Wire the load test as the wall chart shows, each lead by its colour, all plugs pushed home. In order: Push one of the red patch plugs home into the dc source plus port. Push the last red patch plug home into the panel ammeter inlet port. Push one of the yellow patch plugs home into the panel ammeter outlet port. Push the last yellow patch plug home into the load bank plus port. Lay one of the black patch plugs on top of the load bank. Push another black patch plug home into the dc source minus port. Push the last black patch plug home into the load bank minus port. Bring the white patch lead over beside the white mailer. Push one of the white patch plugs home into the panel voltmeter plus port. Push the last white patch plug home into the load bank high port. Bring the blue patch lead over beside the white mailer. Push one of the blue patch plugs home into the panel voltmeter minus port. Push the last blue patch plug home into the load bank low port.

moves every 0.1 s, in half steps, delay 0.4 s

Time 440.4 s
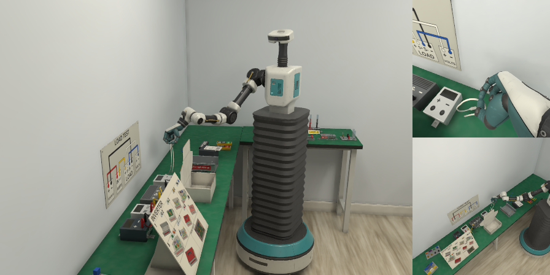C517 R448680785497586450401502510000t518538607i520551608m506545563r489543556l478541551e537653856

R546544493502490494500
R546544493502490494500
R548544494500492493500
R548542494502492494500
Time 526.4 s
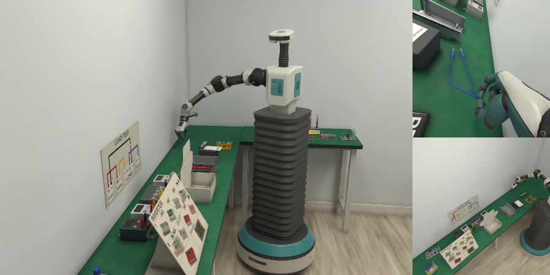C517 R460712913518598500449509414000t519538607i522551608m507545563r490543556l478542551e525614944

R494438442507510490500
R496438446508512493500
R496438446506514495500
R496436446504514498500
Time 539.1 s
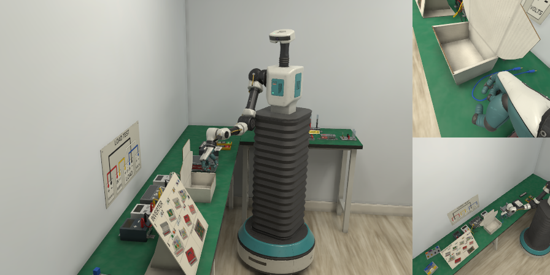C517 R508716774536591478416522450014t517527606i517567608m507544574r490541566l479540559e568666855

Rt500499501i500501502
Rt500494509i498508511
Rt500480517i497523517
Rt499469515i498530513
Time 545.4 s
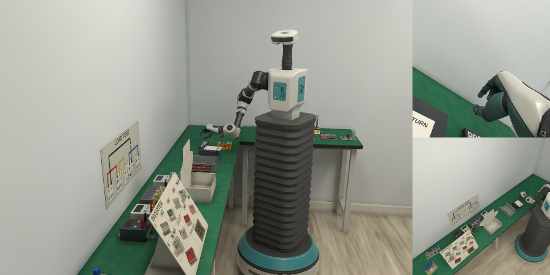C517 R494700896437569536433429521008t515530625i516563626m507544574r490540566l479540559e574636929

B558537493
B558538493
B558537492
B558537492
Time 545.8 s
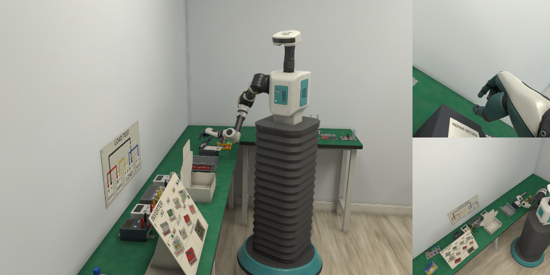C517 R492700870438569538434429522008t515530625i516563626m507544574r490540566l479540559e573636902

B556536493
B555535493
B552533493
B549532493
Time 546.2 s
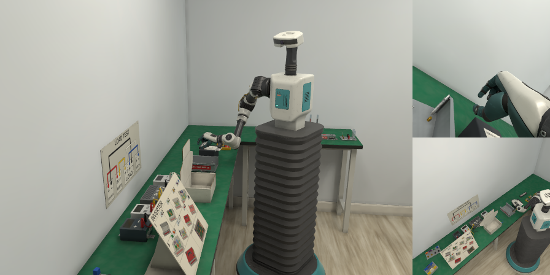C517 R490700843439569539434428524008t515530625i516563626m507544574r490540566l479540559e571636873

B545529494
B541526495
B537524496
B533521496
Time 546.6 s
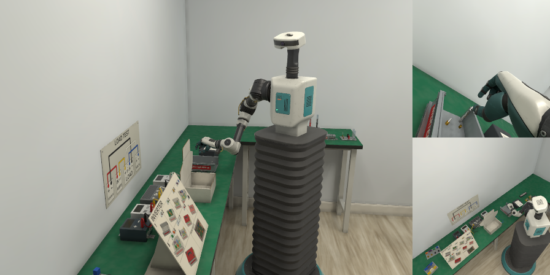C517 R487700818440569540435429525008t515530625i516563626m507544574r490540566l479540559e569636846

B528518496
B523515497
B518511498
B513508498
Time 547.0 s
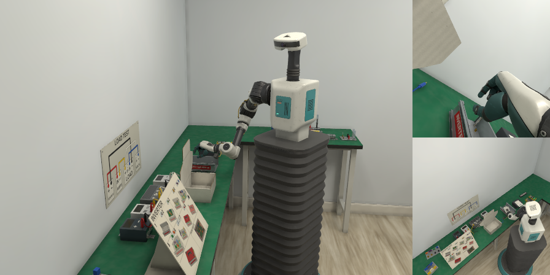C517 R485700800441569541435429526008t515530625i516563626m507544574r490540566l479540559e567636826

B507505499
hold
hold
hold
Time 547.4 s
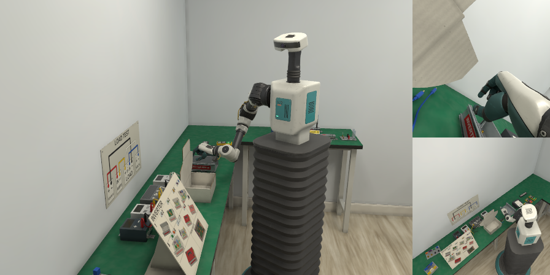C517 R483700790441569542435428527008t515530625i516563626m507544574r490540566l479540559e565636814

hold
hold
hold
hold
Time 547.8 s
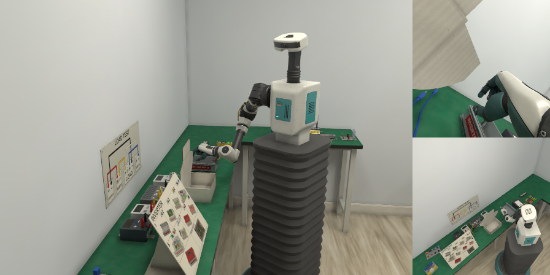C517 R483700789441569542435429527008t515530625i516563626m507544574r490540566l479540559e565636812

hold
hold
R473508515508492496500
R446518531517482491500
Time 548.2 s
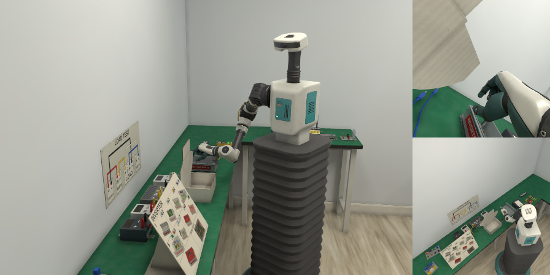C517 R483700789441569542435429527008t515530625i516563626m507544574r490540566l479540559e565636812

R424520537524474485500
R417518529526470482500
R417514517527468481500
R424508504526466482500
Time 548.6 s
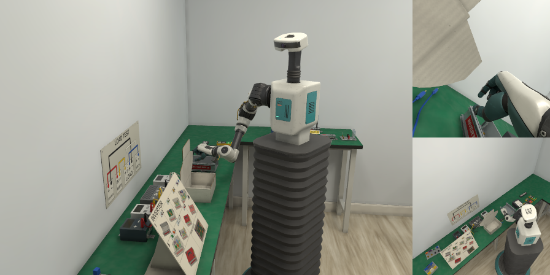C517 R480701791440569542433429522008t515530625i516563626m507544574r490540566l479540559e564635812

R435506496525462484500
R446506491527462485500
R457508490528462486500
R467510487527462488500
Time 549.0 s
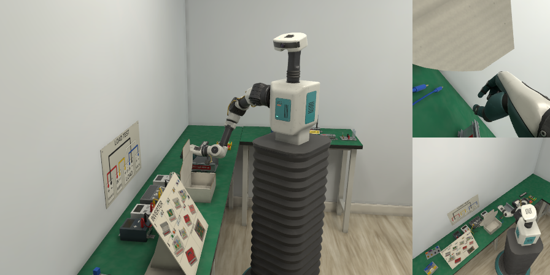C517 R463706797440568542423436494008t515530625i516563626m507544574r490540566l479540559e550628813

R474512485527462491500
R476514482529462492500
R479516479529464492500
R483516477532464492500
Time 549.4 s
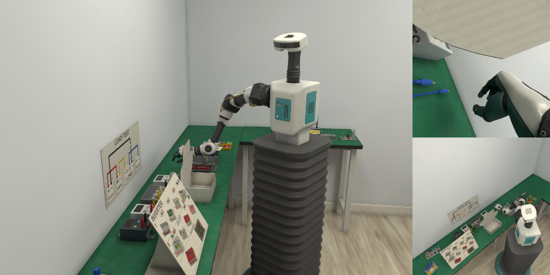C517 R452708795436567538423448462008t515530625i516563626m507544574r490541566l479540559e540623811

R486518472532464494500
R492520468534464496500
R498522463532466497500
R501522460532466497500
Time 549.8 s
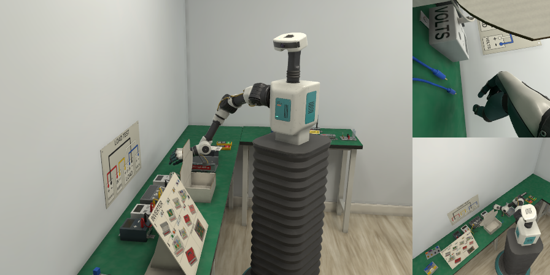C517 R447712792430563534435463434008t515530625i516563626m507544574r490541566l479540559e536623809

R503520460528470496500
R504514465522476497500
R504506478513486500500
hold
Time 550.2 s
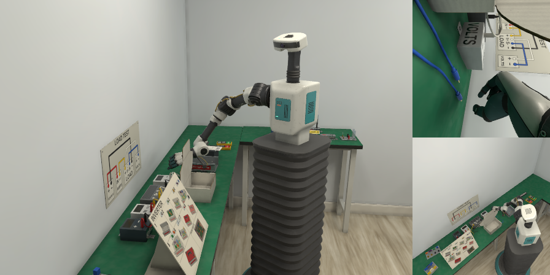C517 R445717785424557530453483413008t515530625i516563626m507544574r490541566l479540559e534625807

R504496495
hold
hold
R499506489
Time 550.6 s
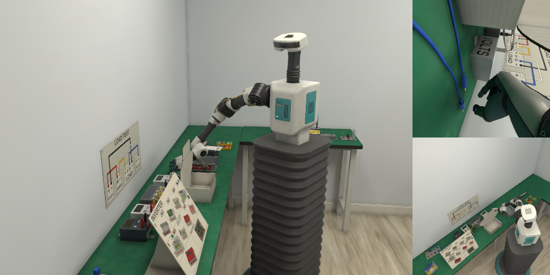C517 R445720780420554526466496406008t515530625i516563626m507544574r490541566l479540559e533628805

R497516480
R499520479498498499500
R501518483
R503516487
R504516488
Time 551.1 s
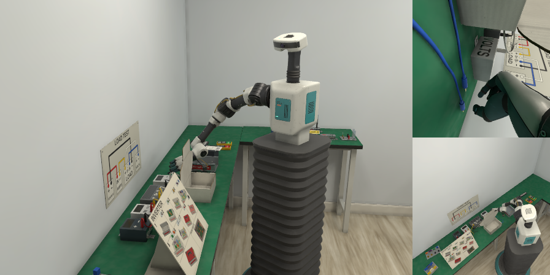C517 R445720780420554526466496406008t515530625i516563626m507544574r490541566l479540559e533629805

R507514490
R509510492
R512508494
R514502495
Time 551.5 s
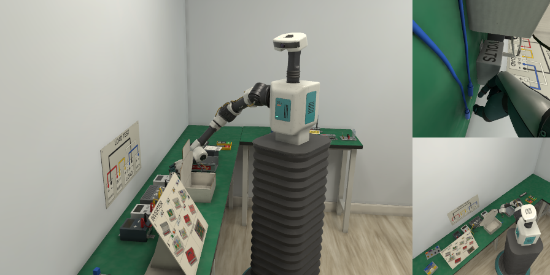C517 R445725776420555525467495406008t515530625i516563626m507544574r490541566l479540559e535635803

R518500496
R518498496
R518498496
R518496493
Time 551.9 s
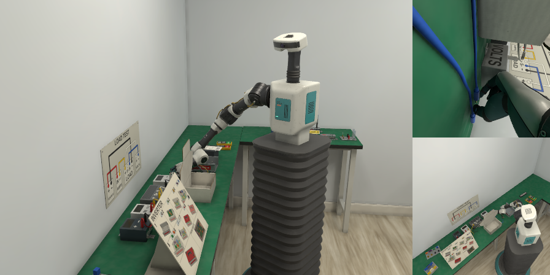C517 R446729775420555525467495406008t515530625i516563626m507544574r490541566l479540559e536638802

R518496493
R516496492
R515496491
R515496491t502500499
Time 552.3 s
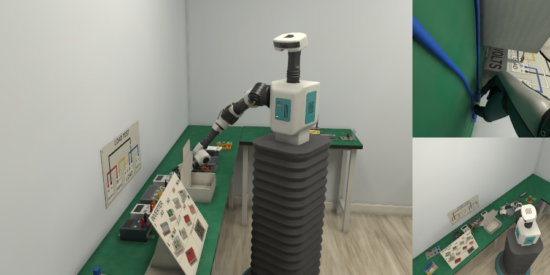C517 R450729775420555525467495406008t514530625i516563626m507544574r490541566l479540559e538638803

R515496491
R515498491
Rt502500500
hold
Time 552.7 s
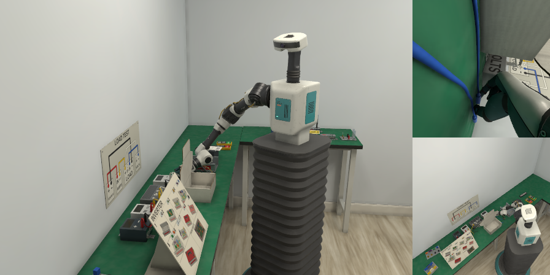C517 R453729774420555525467495406008t514530625i516563626m507544574r490541566l479540559e540637804

hold
hold
Rt503500501
R502500497
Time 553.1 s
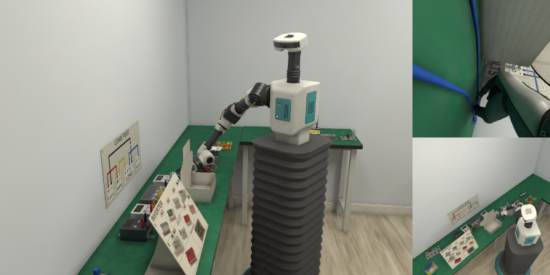C517 R455729773420555525467495406008t514530624i516563626m507544574r490541566l479540559e541637804

hold
Rt503505500i501494500
Rt502505500
R500500497t502506500i501493500
Rt502506500i501491499
Rt501506500i501491499
Rt502503499i501493498
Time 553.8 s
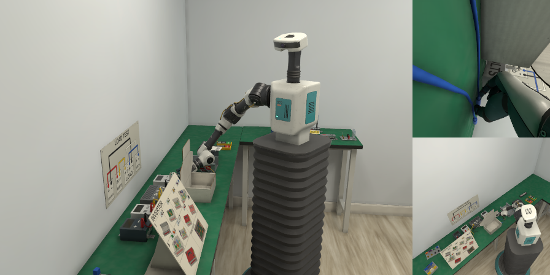C517 R456729773420554525467495406008t513530624i515563626m507544574r490541566l479540559e541638804

R500502500t502507497i502490496m500500498r500500498l500500498
Rt503508497i502490496m500500497r500500497
R502502501501500498500m500500497l500500497
Rt502507498m500500497r500500497
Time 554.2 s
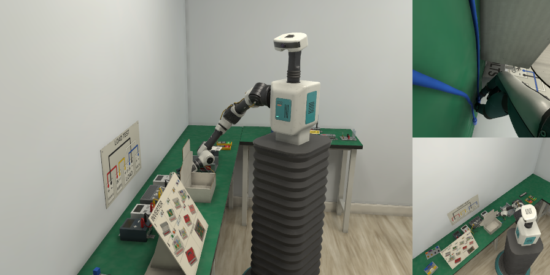C517 R455729773420554525467495406001t513535625i515559627m507544574r490541566l479540559e541638804

Rm500500497r500500497l501501498
Rm500500497r500500497l501501498
hold
Rm500500497r500501497l500500498
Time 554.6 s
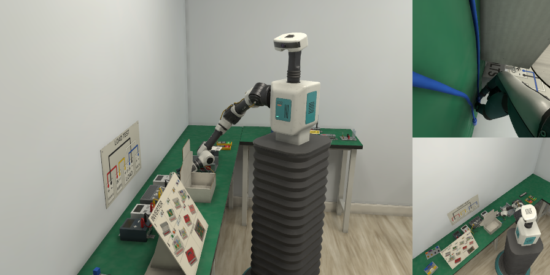C517 R455729772420554525468495406000t514535624i516558627m507544572r490540564l479540558e541638804

hold
hold
R498492503t502511497i502485495m500500499r499501499l500501499
R494488508t503516494i504480492m500501498r499501499l500501499
R487482510t503517494l500501499
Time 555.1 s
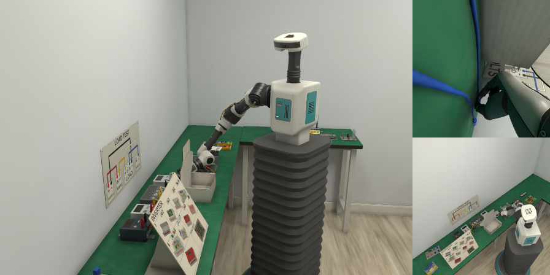C517 R455729772420554524468495405000t514536624i516558626m507544567r490541560l479541554e541638804

R486480512t502513496i502487495m500501498r500501498l500500499
R491484508t502508498i498492497l500500499
Rt504508498r500501499
hold
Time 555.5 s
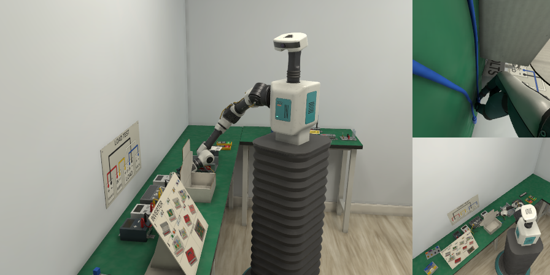C517 R455729774420555525467495406000t514535624i516556626m507544565r490542558l478541553e540637804

hold
hold
hold
R501494496
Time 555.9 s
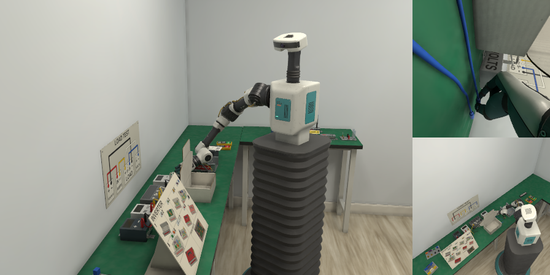C517 R453726776420555525468495406001t513535624i516557626m507545563r490543556l478542551e538634805

hold
hold
hold
R492478517502502501500
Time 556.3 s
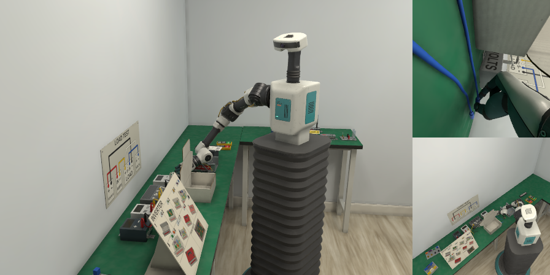C517 R453726776420555525467495406001t515535625i516557626m507545563r490543556l478542551e538634805

R482460537502504501500
R473454555506514502500
R467458566510526503500
R465462572515534504500t500510497i501491497
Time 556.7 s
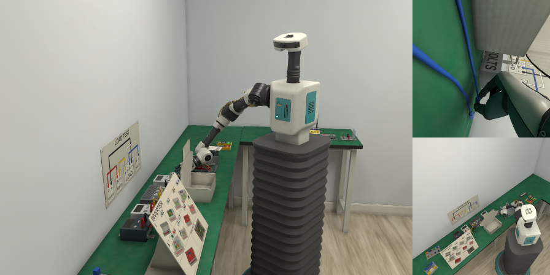C517 R453726775420555525467495406001t515535625i516557626m507545563r490543556l478542551e538634805

R464462573516536502500t500512496i502489496
R468464574517538501500t500514495i502487495
R471464576519540502500t502515495i503485495
R476466577520540500500t502517494i503484494
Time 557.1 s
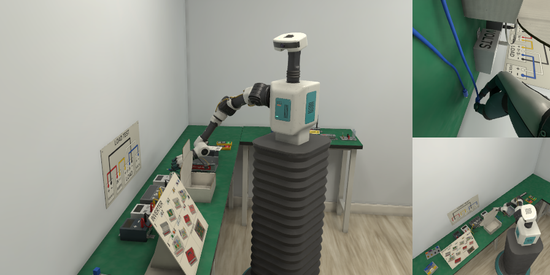C517 R446718789423552537456499410001t515535625i516557626m507545563r490543556l478542551e534626807

R479466580520542497500t502518494i503482493
R485468579518542493500
R488470574517542491500
R492470567517542488500
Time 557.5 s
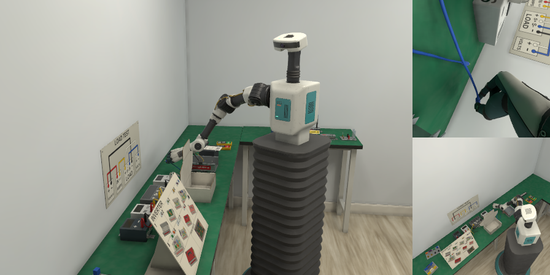C517 R440711806437546562434509426001t514535624i517556626m507545563r490543556l478542551e533622808

R495468559515542484500
R499468550510540480500
R501470541507540478500
R505470529504538475500
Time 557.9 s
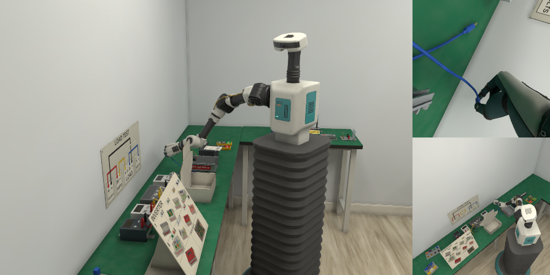C517 R438706823460540583416521450000t514536624i516556626m507545563r490543556l478542551e531622807

R511472516499536472500
R513470500494532468500
R516472482489530469500
R515472461482528468500
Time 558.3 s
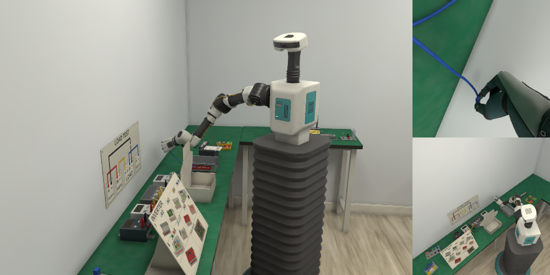C517 R438701833487538592410534473000t514536624i516556626m507545563r490543556l478542551e527621805

R516474447477524467500
R516476434472518471500
R513480427467514474500
R510482422461510478500
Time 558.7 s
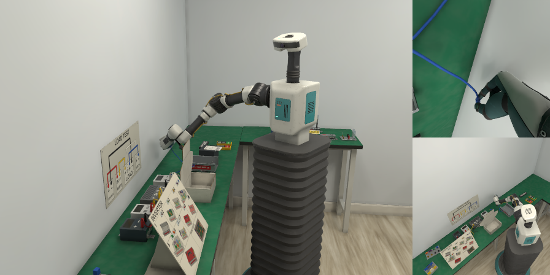C517 R442697834520541589416554494000t514536624i516556626m507545563r490543556l478542551e521620801

R507486422459508481500
R505488425457504487500t503516494i503484494
R503492427455504490500t503515495i502486495
R504492430455502493500t503513496i502488496
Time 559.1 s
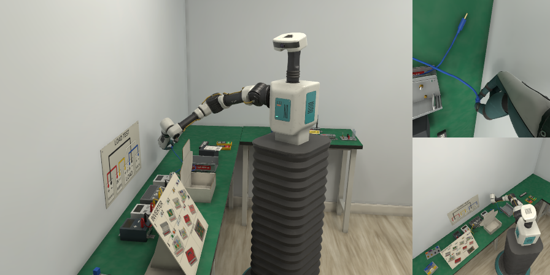C517 R444694820539553575428569490000t514536624i516556626m507545563r490543556l478542551e516618797

R502496431454502495500t503511496i502489496l500500499
R501498433454502497500t502509497i502490497
R502502436454502500500t502511496i502488496
R502502436455502503500t501509497i501491497l501500500
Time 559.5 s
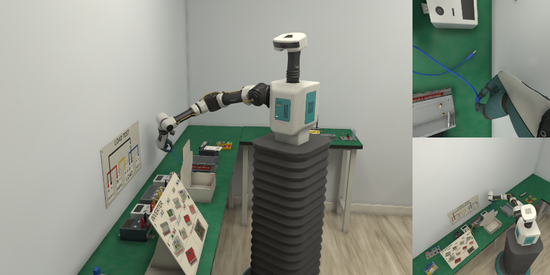C517 R444693804547569555434569470000t514536624i516557626m507545563r490543556l478542551e513616794

R502504438454502505500t501510497i501489496
R504506440455504506500t501512496i502488495
R505508438454504507500t501514496i502486495
R505508438454504507500t501509498i501492498
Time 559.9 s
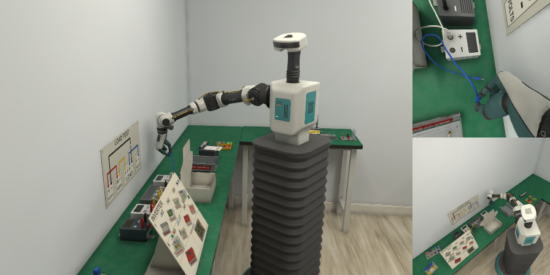C517 R444695789549582530435557450001t515535624i516557626m507545563r490543556l478542551e511615793

R506508439455504509500t502511497i502490497
R508510438455504509500t501508497i501491497
R510510442457504510500
R510508445460506509500
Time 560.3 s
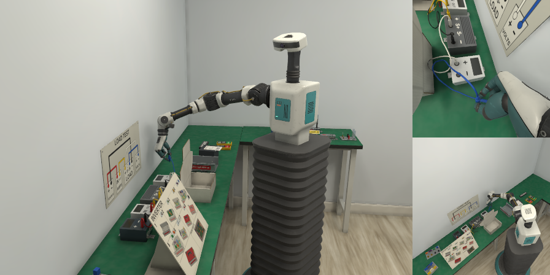C517 R443697776545589502432536436001t514535624i516557626m507545563r490543556l478542551e511615793

R508504453467506510500l500500501
R506500472480504507500
R506498489
hold
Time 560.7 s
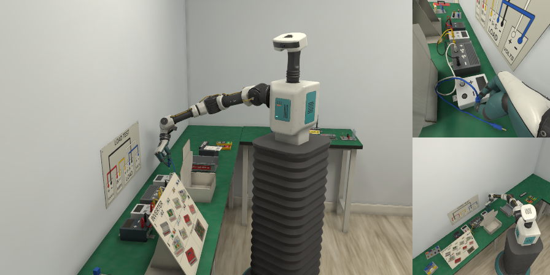C517 R444700763539588473429511431001t514535624i516557626m507545563r490543556l478542551e512620792

hold
R504494498
hold
hold
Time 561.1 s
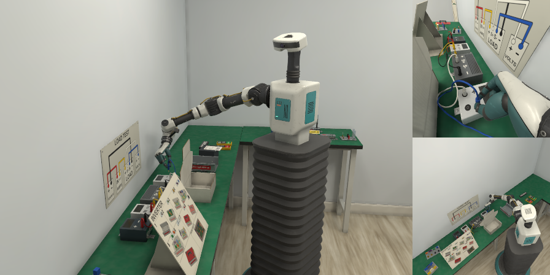C517 R444701758535585462427499432001t514535624i516557626m507545563r490543556l478542551e513622792

R507494498
R508494499
hold
R504494498500500500500
hold
